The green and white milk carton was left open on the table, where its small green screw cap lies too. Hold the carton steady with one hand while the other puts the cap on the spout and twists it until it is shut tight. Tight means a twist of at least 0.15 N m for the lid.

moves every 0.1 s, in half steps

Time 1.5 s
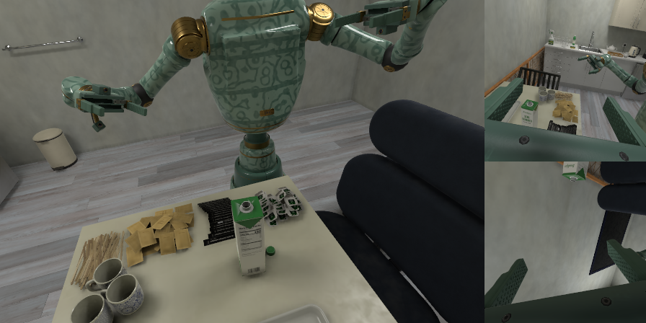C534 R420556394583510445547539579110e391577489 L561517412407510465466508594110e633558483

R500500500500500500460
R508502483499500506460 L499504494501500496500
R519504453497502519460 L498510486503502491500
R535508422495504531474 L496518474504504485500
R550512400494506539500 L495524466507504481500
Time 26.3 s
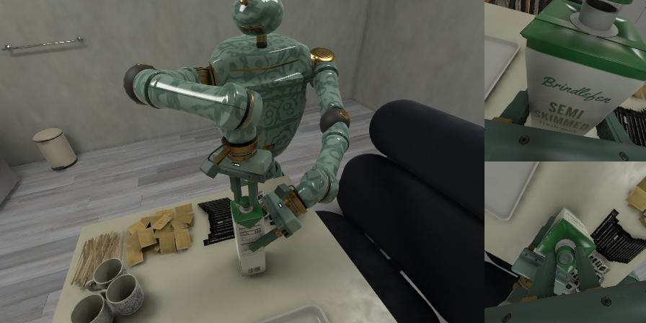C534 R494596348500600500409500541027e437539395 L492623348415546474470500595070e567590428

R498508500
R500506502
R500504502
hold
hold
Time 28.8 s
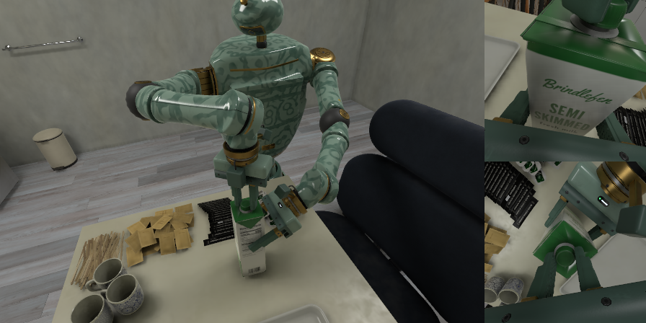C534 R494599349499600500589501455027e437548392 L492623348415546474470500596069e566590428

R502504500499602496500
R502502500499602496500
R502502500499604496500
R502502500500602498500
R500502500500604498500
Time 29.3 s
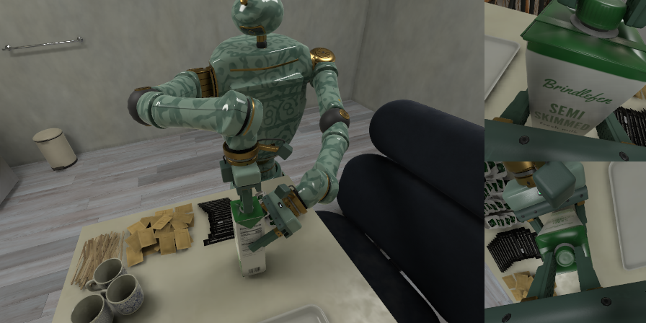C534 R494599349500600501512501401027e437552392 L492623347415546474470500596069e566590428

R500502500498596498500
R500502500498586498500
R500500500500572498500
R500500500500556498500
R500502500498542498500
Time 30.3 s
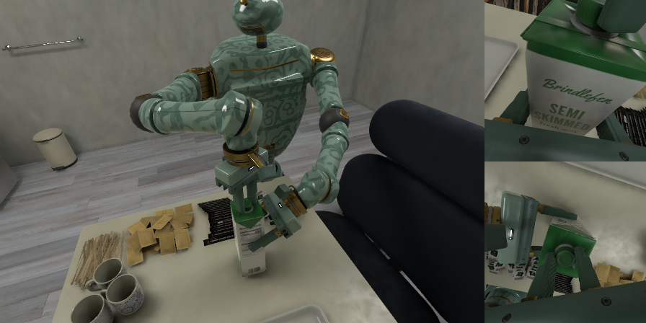C534 R494599348500600500431500428027e437556391 L492623348415546474471500596069e566590428

hold
hold
hold
R498500500500502500516 L500498502500498500535
hold
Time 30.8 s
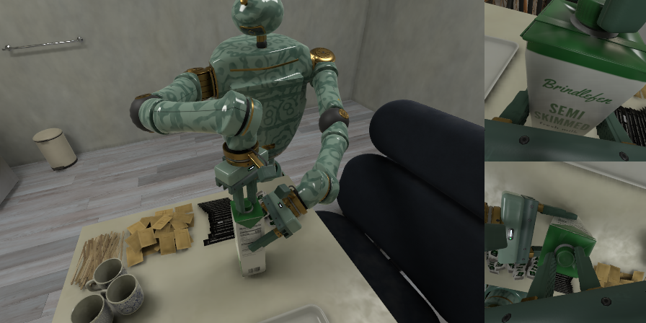C534 R494599348500600500431500428031e437556391 L491623348415546475472500596084e566590428

hold
hold
hold
R500482502 L517494506
R501464504 L540488510
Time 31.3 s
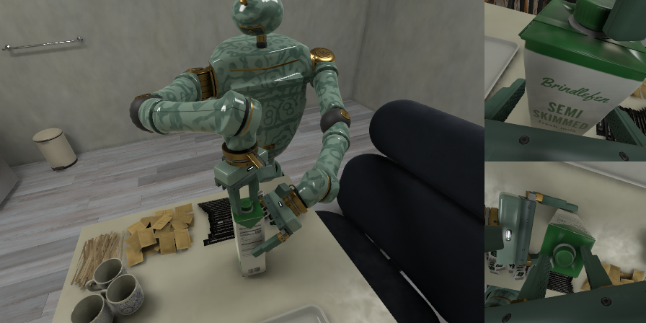C534 R494598348500600500430501429043e437555391 L493623348415546474471500596104e569591429

R500452512490492498500 L563480517
R495448521477482495500 L578470519
R489456532471478494500 L577458513
R486468541467474493500 L574450505
R484476545463472495500 L564452499
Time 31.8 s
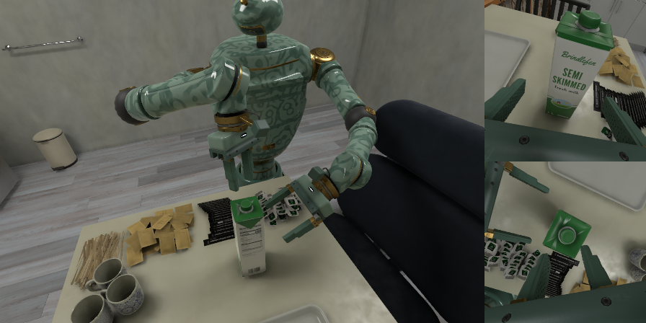C534 R492587355507598480442487419043e425552395 L513614351415546474471500596104e590591431

R485476547463474497500 L550460499
R489480538469478498500 L528474500
R492486527480484501500 L510490501
R496492515490492501500
hold
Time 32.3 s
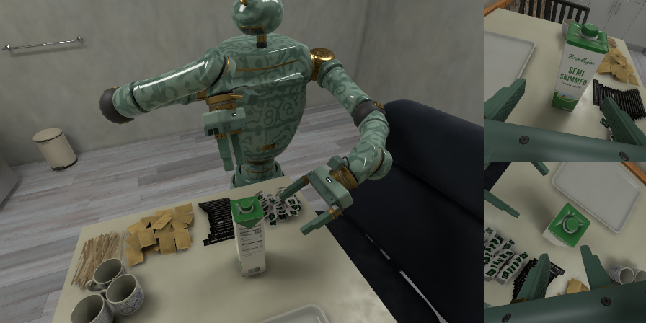C534 R489582363513590458456468416043e414553401 L520608351415546474471500596104e594588432

hold
hold
hold
hold
hold
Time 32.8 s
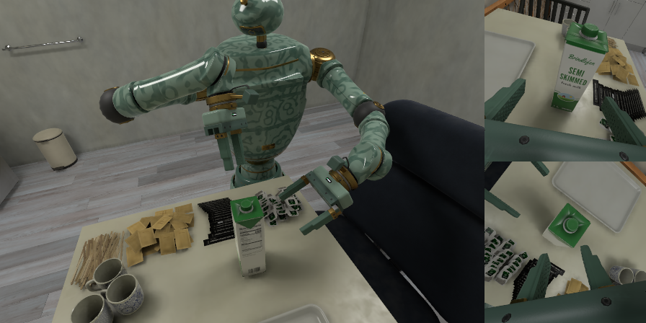C534 R490582363513590459456468416043e414553401 L520608351415546474471500596104e594588432

hold
hold
hold
hold
hold
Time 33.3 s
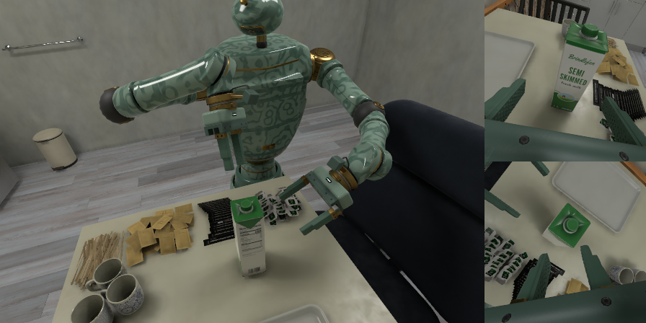C534 R490582363513590459456468416043e414553401 L520608351415546474471500596104e594588432

done
